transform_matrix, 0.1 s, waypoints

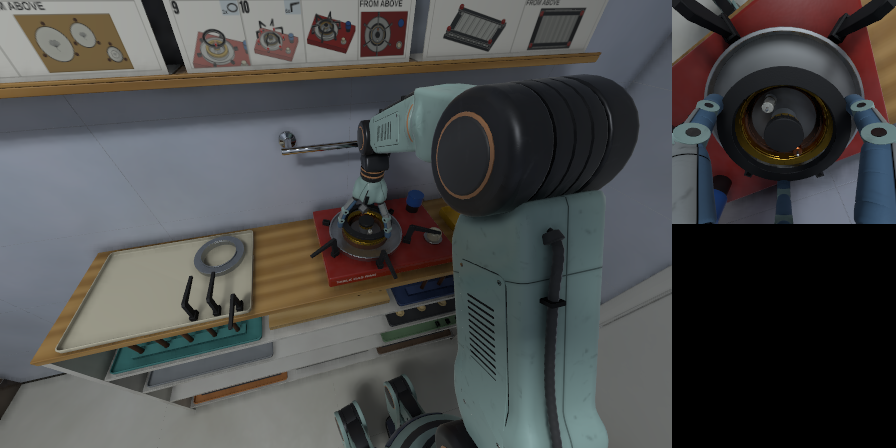R 481 -96 108, -1 0 -100, 94 35 -1, 141, tips 0 -79 148, 68 40 147, -67 38 147. Base. Head -23 45. Camera 58 179 584, 65 -27 -71, -39 -92 0
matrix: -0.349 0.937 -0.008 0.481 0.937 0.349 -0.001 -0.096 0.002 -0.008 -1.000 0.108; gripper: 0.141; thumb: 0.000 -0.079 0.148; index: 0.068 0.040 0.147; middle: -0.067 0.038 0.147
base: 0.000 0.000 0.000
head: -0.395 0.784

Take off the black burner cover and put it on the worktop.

matrix: -0.349 0.937 -0.010 0.480 0.937 0.349 -0.008 -0.082 -0.004 -0.012 -1.000 0.136; gripper: 0.126; thumb: 0.000 -0.062 0.152; index: 0.043 0.025 0.152; middle: -0.040 0.024 0.151
head: -0.394 0.784
